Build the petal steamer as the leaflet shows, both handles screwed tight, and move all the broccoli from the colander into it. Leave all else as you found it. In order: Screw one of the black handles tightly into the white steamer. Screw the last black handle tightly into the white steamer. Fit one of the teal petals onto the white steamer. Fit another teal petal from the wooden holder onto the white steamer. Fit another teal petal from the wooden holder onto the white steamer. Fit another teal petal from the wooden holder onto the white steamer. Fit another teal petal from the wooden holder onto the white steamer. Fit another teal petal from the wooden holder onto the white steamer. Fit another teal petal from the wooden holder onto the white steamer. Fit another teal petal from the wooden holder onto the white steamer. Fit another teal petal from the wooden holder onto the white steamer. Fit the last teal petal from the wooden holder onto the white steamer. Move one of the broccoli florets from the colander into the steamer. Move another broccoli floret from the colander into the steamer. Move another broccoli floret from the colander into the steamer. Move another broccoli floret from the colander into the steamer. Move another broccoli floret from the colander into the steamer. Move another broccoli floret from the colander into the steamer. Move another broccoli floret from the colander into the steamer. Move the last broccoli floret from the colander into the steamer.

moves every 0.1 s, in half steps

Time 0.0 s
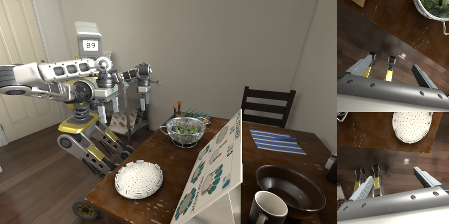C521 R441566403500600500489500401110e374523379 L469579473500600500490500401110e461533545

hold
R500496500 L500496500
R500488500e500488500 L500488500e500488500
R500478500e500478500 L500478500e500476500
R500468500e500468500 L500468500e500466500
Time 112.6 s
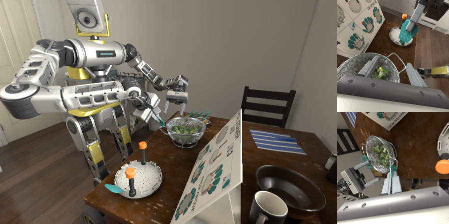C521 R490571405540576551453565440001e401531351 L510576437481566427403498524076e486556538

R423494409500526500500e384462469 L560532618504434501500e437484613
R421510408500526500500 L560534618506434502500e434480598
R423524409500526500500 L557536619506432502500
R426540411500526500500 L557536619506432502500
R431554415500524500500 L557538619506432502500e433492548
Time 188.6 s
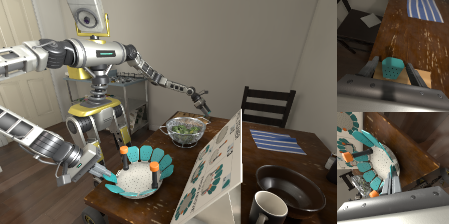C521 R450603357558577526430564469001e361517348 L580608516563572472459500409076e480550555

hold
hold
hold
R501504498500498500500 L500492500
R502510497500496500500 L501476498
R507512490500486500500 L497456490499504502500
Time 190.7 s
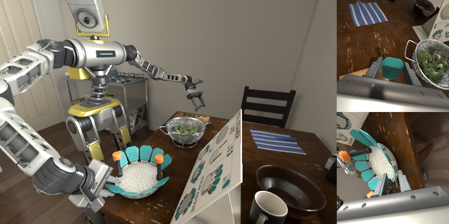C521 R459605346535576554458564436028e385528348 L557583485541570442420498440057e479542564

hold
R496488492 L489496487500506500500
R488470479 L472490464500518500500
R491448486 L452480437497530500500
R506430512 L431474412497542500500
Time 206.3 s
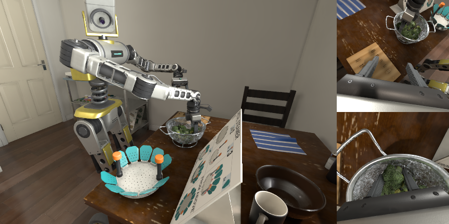C521 R541607444511599503511502401050e478532403 L529571511518576438404500472076e459530586

R494450498500500500493
R483426493
R472414487e502458442
R469424485
R472446487
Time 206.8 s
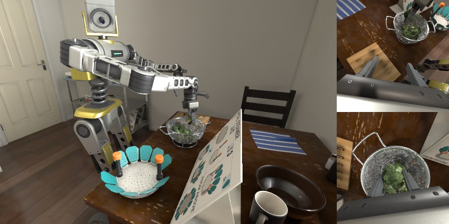C521 R536589442512599503511502401049e478524390 L529571511518576438404500472076e459530586

R483472493
hold
hold
hold
R484494478499494502500
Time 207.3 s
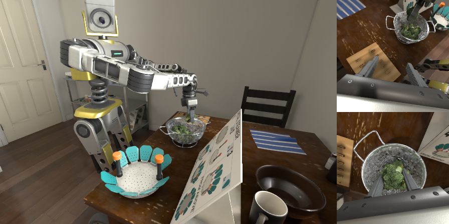C521 R534586441511599503511502401049e478523388 L529571511518576438404500472076e459530586

R464486451498486503500
R445480423496478505500
R430478406494472508500
R422480396492468507500e442474403
R421482395492468507500
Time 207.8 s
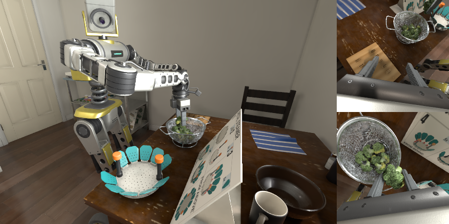C521 R517580418507600500535498406049e467519366 L529571511518576438404500472076e459530586

R419486394493468510500
R420490392493466510500
R420494392493466510500
R420498392493468510500
R420504392494468508500
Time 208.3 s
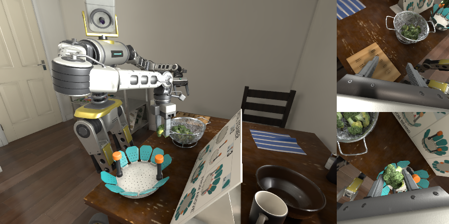C521 R497578392500600496559496419049e444514346 L529571511518576438404500472076e459530586

R420510392492468507500e399474456
R422512393492468507500
R426512398494470508500
R439514418495476506500
R456512441495482504500
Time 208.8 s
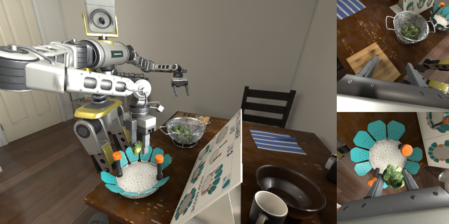C521 R476582364496599490580497440049e417509338 L529571511518576438404500472076e459530586

R478506469496490502500
hold
hold
hold
R493520492
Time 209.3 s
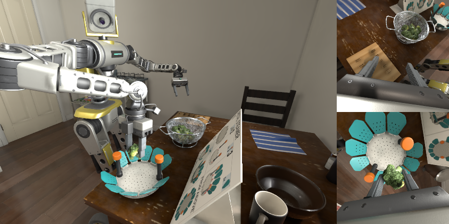C521 R474582361496599488582497442049e414509338 L529571511518576438404500472076e459530586

R486544482
R481568476
R481580476
R485580484
R490572490500500500500
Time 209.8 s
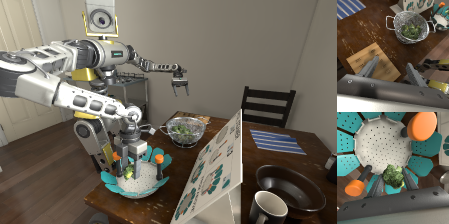C521 R470600356496599489582497442049e413512338 L529571511518576438404500472076e459530586

R496560495
R498548499
R500526500
R500508500
hold
hold
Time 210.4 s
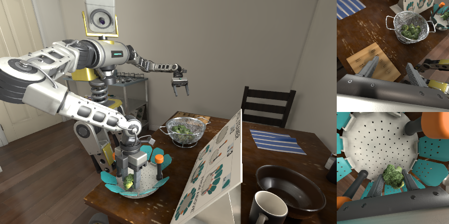C521 R469610355496599488582497442049e416516339 L529571511518576438404500472076e459530586

R500500500500500500514
hold
hold
hold
R500484500
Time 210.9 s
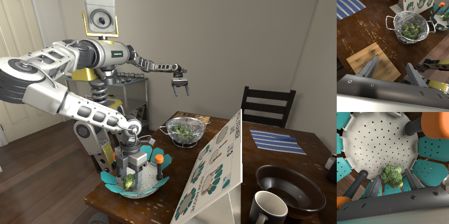C521 R469610355496599488582497442063e416516339 L529571511518576438404500472076e459530586

R500456500
R500420500
R502390501
R513392519503508500500
R535416553504520498500e527488500
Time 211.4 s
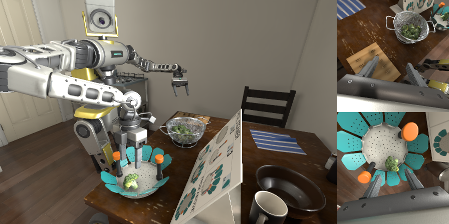C521 R471587358496599490579497439063e410509338 L528571511518576438404500472076e459530586

R557448584505532496500e569498504
R572474602506538495500
R577490608508542493500
R577496611508544493500
R577500611506544492500
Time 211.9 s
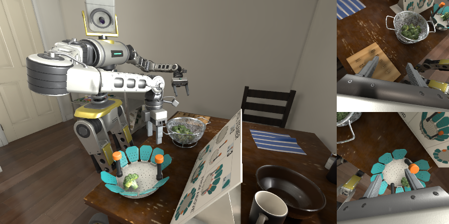C521 R491581386499600496551497414063e434513342 L529571511518576438404500472076e459530586

R579502609506544492500
R579504609509542491500e596522558
R579504609509542491500e590516563
R580506608507544490500
R580506608506544492500
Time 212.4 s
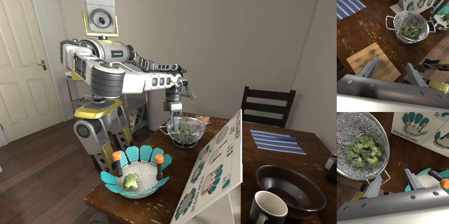C521 R512583416506600501513501401063e460519359 L529571511518576438404500472076e459530586

R579508605509544491500
R579508605507544490500
R570508594506538492500
R556504573505528494500e535504570
R535502543504518495500e521498545
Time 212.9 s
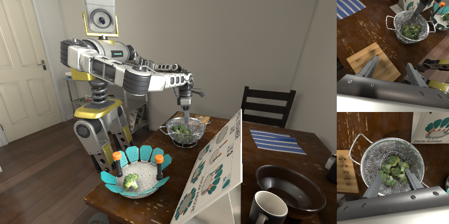C521 R530584440512599504480506402063e476523382 L529571511518576438404500472076e459530586

R515500516
R504502501501502498500
hold
hold
hold
R505524496493502492495
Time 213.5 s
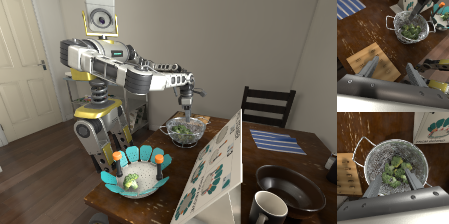C521 R531584441513599504478507403063e477523385 L529571511518576438404500472076e459530586

R510550493488502486500
R514572491486502485500
R517578490486502485500
R516572492493502490500
R514560495
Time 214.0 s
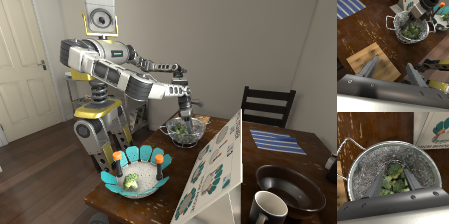C521 R534600439524597493476499403058e476531389 L529571511518576438404500472076e459530586

R512550494
R510542497e501512518
R507524498
hold
R500500500
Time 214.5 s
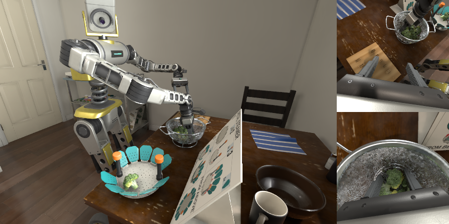C521 R537610438525597493476499403058e475534393 L529571511518576438404500472076e459530586

hold
R500500500498500499493
hold
R499500502500500500500
R499500502502500501493
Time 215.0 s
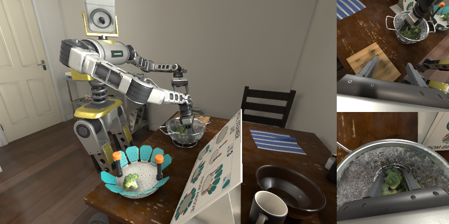C521 R537610438525596493476499403051e475534393 L529571511518576438404500472076e459530586

hold
R500500500500500500493
hold
R500500500500500500493
hold
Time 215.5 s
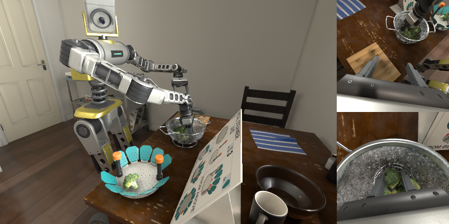C521 R537610438525597493476499403040e475534393 L529571511518576438404500472076e459530586

R500500500500500500493
R500496500500500500504
R494474501
R486444502
R476418502
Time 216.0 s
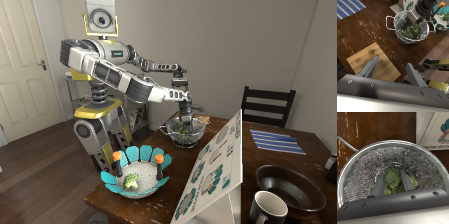C521 R536605438525597493476500403039e476532390 L529571511518576438404500472076e459530586

R470404500
R472414497
R478434496e502464477
R488466496
hold
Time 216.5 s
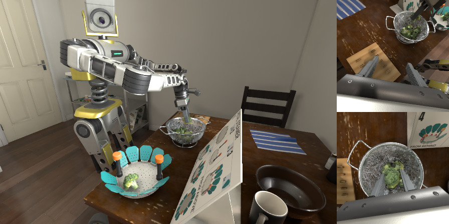C521 R529585438525597493476500403039e476523382 L529571511518576438404500472076e459530586

R500500500
hold
hold
hold
R488494479497496500500
R475488452496492502500
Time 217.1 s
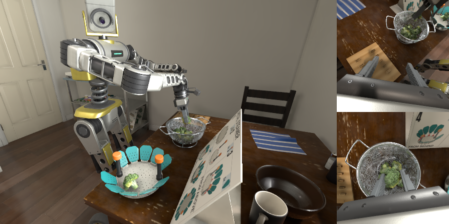C521 R528585436525597493477499403039e475522381 L529571511518576438404500472076e459530586

R463482426492490504500
R453476409491486506500
R448474398491484506500e445470415
R445476393491484506500e435468416
R445480393488484506500e431474425
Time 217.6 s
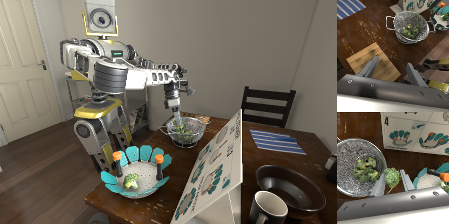C521 R514578409523597488492490401039e462516360 L529571511518576438404500472076e459530586

R445484393488482506500e425476433
R445486393488482506500e417476437
R445492393490484507500e413478443
R445502393490484507500e409480451
R446508394488482506500
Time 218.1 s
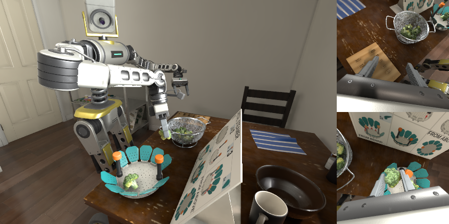C521 R500577380520596482509480402039e439510343 L529571511518576438404500472076e459530586

R447518397488482506500
R450526402489484505500
R461526422492488504500
R473520446493490502500
R486510472
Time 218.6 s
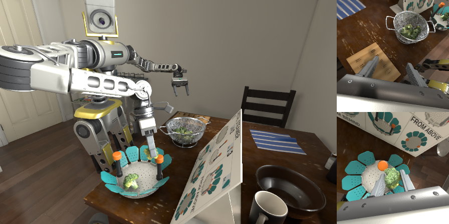C521 R489582359519595477522473406039e419509338 L529571511518576438404500472076e459530586

hold
R500500500
hold
R498504499
R491522499
R484544495502500501500
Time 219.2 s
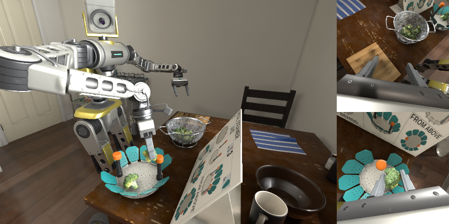C521 R489583359519595476522473406039e418509338 L529571511518576438404500472076e459530586

R479568495502498501500
R478582493
R482580497500498500500e512516504
R491570499
R497560500
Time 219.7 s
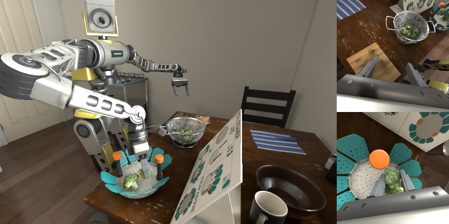C521 R484604358518596477523473406039e420514339 L529571511518576438404500472076e459530586

R497548500
R500526500
hold
hold
hold
R499504502502500501514
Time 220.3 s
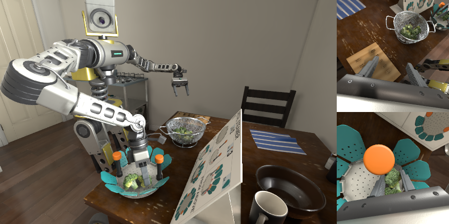C521 R483610358519595477523473407039e422517340 L529571511518576438404500472076e459530586

hold
R500504500
hold
R500484500
R500460500
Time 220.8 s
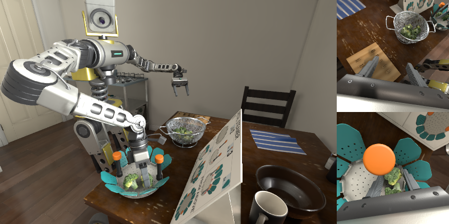C521 R483609358518596477523474406053e422516339 L529571511518576438404500472076e459530586

R501428498
R501400498
R510398517
R525418548504500501500
R541450580508500503500e561496508
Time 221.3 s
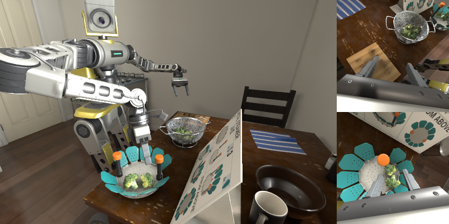C521 R486586362518596479523475406053e418510338 L528571511518576438404500472076e459530586

R553482601508500503500e594504517
R559498610509498501500
R559502612510498503500
R559502612510500503500
R559502612510500503500
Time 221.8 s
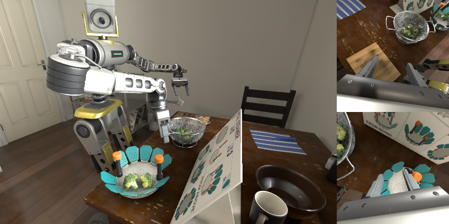C521 R499584388516598486525483405053e445514347 L529571511518576438404500472076e459530586

R559502612512498501500
R559502612512498501500e584514569
R559502612509500501500e579512575
R559500612509500501500e573514583
R557500611512498501500e563516586
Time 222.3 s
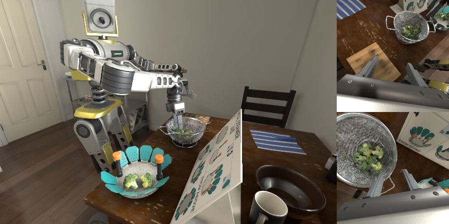C521 R517585421514599496525493403053e467518366 L529571511518576438404500472076e459530586

R559500610512498501500e553512586
R552500595510500500500e544508582
R538500573507500500500
R524500545
hold
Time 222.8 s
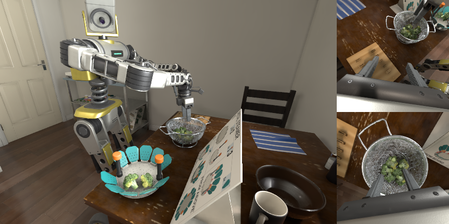C521 R528585443512599503526500403053e478521386 L529571511518576438404500472076e459530586

R503500502
R501500498501500498500
hold
R504512501502500497505
R513532502505498494500
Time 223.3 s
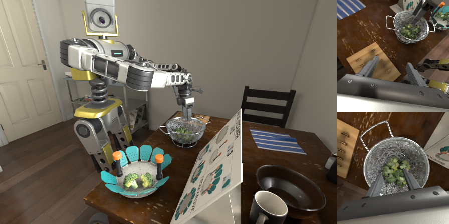C521 R530586444514599505526501403058e478521386 L529571511518576438404500472076e459530586

R522556504504498491500
R527572507505500489500
R524572508504500491500
R518560506
R512548504502500497500
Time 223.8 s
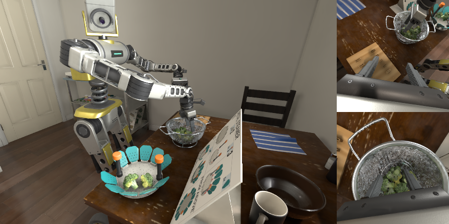C521 R536602446521598508527503404058e476530391 L529571511518576438404500472076e459530586

R509544504
R506540502
R497534500e500508510
R490526497e498506499
R484518495
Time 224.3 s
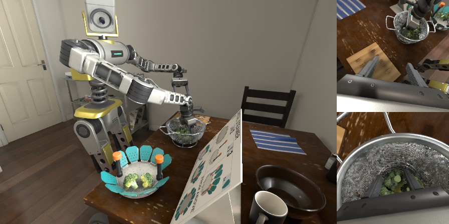C521 R536612446521597509527503404058e475535394 L529571511518576438404500472076e459530586

R484512495
R490508497
hold
hold
R497504500499500502493
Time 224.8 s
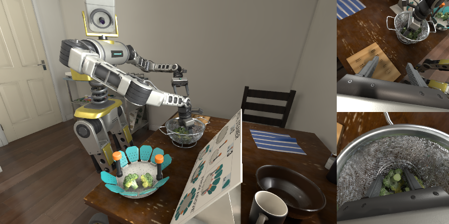C521 R534613446522597510526503404058e475535392 L529571511518576438404500472076e459530586

hold
R498504499497500500493
hold
R500502500500500500493
hold
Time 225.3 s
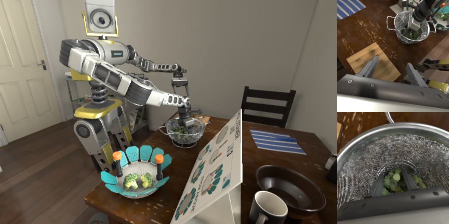C521 R534614446522597509526503404048e475536392 L529571511518576438404500472076e459530586

R498500499500498500493
R497486498
R494466495
R490442493
R484426491
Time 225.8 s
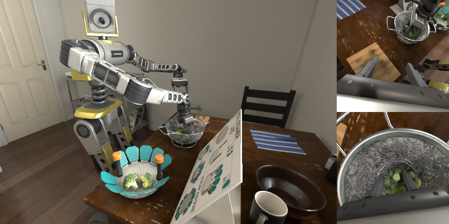C521 R532607445522597509527503404047e475533388 L529571511518576438404500472076e459530586

R482414487
R480410483e501454461
R483426485e499458467
R488446489
R495472494
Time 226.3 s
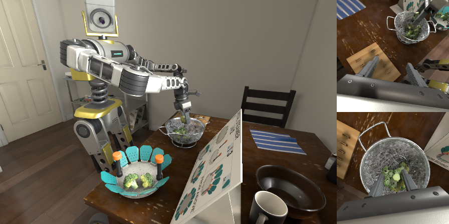C521 R528587441522597509527503404047e474523378 L529571511518576438404500472076e459530586

R498490499
hold
hold
R482494477500500503500
R461486452498500506500
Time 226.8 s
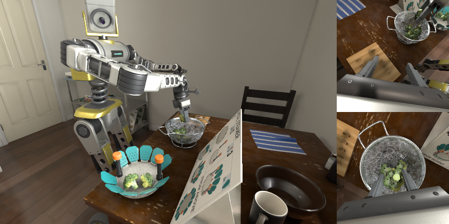C521 R525585438520598509527503404047e473522376 L529571511518576438404500472076e459530586

R440476426499500509500
R424472410499500512500
R417472400498500513500e429470411
R416476399497500515500
R414480397498500516500
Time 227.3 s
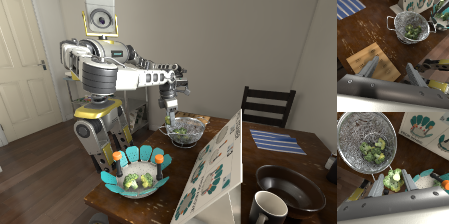C521 R506578416512599507527504404047e457516355 L529571511518576438404500472076e459530586

R414486397499500514500
R412494396498500513500
R411504398497500515500
R414518400498500516500
R419528404498500513500
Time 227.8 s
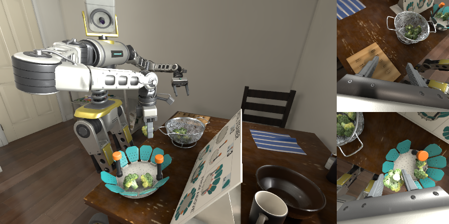C521 R481578386498600506526506404047e428512340 L529571511518576438404500472076e459530586

R432528423499500512500
R453522446499500509500
R476514472
R493506490
hold
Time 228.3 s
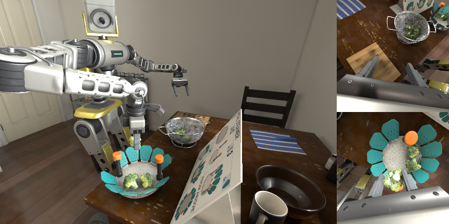C521 R472583376493600505526507404047e416510338 L529571511518576438404500472076e459530586

hold
R492522497
R482550494500498500500
R476574492e497508500
R476586492
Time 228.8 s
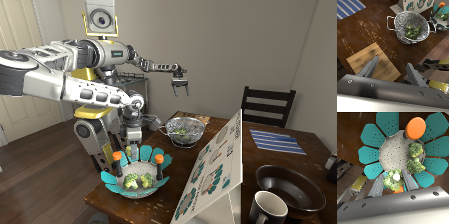C521 R468595375493600505526507404047e415511338 L529571511518576438404500472076e459530586

R485584494
R490574497
R497560498
R498548499
R500528500
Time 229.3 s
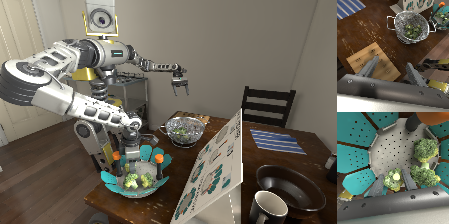C521 R467612374493600505526507404047e419517339 L529571511518576438404500472076e459530586

hold
R500500500
hold
R500500500500500500514
hold
hold
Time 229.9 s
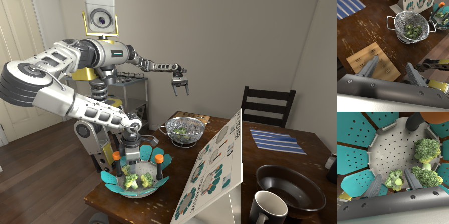C521 R467612374493600505526507404061e419518339 L529571511518576438404500472076e459530586

hold
R500496500
R500474500
R500444500
R500414500
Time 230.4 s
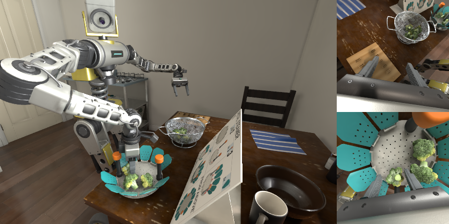C521 R467606374493600505526507404061e417515339 L529571511518576438404500472076e459530586

R503394502
R516398519498496499500
R534418542500492497500
R556454569499486494500e573504509
R572486588499482494500e607516519
